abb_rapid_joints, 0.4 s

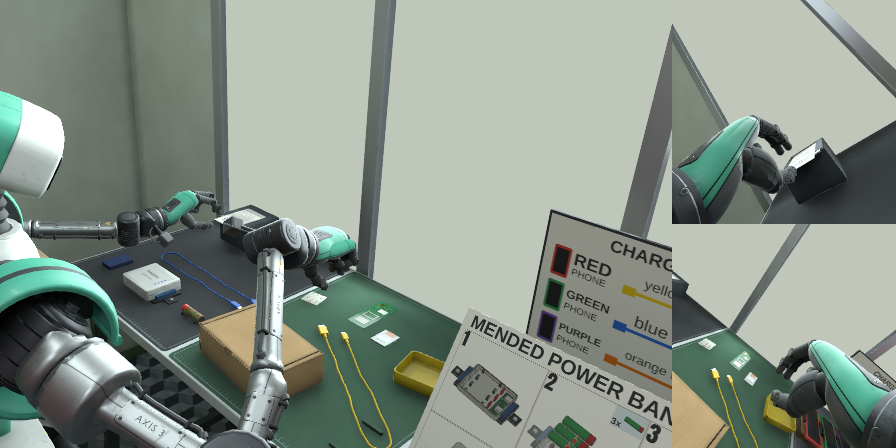R joints 51 65 -23 129 53 -67 36, 527 -207 231, 40 11 -91, 88 23 42, 24, tips 15 27 124, 24 66 125, 6 66 126, -10 40 66, -21 39 60. L joints 20 66 -25 107 -36 -32 101, 630 372 107, 82 8 -57, -57 -5 -82, 24, tips 15 -28 124, 23 -66 126, 6 -66 125, -10 -40 66, -21 -39 60. Torso joints 222. Base. Camera -111 -930 751, 61 68 -40, 76 -65 5
T_ROB_R: MoveAbsJ [51.3,65.0,-23.2,129.4,53.2,-67.1,36.3], vmax, fine, tool0;
T_ROB_R: g_MoveTo 24.1;
T_ROB_R: Set_thumb [15.3,27.2,124.0];
T_ROB_R: Set_index [24.0,66.2,125.3];
T_ROB_R: Set_middle [6.5,66.2,125.7];
T_ROB_R: Set_ring [-9.7,40.1,66.1];
T_ROB_R: Set_little [-21.5,39.1,59.6];
T_ROB_L: MoveAbsJ [20.4,66.3,-25.1,107.4,-36.4,-32.2,101.0], vmax, fine, tool0;
T_ROB_L: g_MoveTo 23.6;
T_ROB_L: Set_thumb [14.6,-27.6,124.0];
T_ROB_L: Set_index [23.3,-66.0,125.6];
T_ROB_L: Set_middle [6.1,-66.4,125.0];
T_ROB_L: Set_ring [-9.7,-40.2,65.7];
T_ROB_L: Set_little [-21.5,-39.3,59.5];
Set_torso [221.9];
Set_base [0.0,0.0,0.0];

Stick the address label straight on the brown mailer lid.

T_ROB_R: MoveAbsJ [51.2,65.1,-23.1,129.5,53.2,-67.1,36.4], vmax, fine, tool0;
T_ROB_R: g_MoveTo 24.3;
T_ROB_R: Set_thumb [15.3,26.9,124.0];
T_ROB_R: Set_index [23.6,66.8,125.4];
T_ROB_R: Set_middle [6.5,66.1,125.7];
T_ROB_R: Set_ring [-10.5,40.2,66.2];
T_ROB_R: Set_little [-21.3,39.2,59.7];
T_ROB_L: MoveAbsJ [27.0,56.6,-27.4,95.4,-41.6,-25.6,99.6], vmax, fine, tool0;
T_ROB_L: g_MoveTo 23.7;
T_ROB_L: Set_thumb [14.6,-27.5,124.0];
T_ROB_L: Set_index [24.0,-66.1,124.8];
T_ROB_L: Set_middle [6.1,-66.6,125.1];
T_ROB_L: Set_ring [-9.7,-41.0,65.2];
T_ROB_L: Set_little [-21.3,-39.4,59.6];
Set_base [0.1,0.2,0.0];
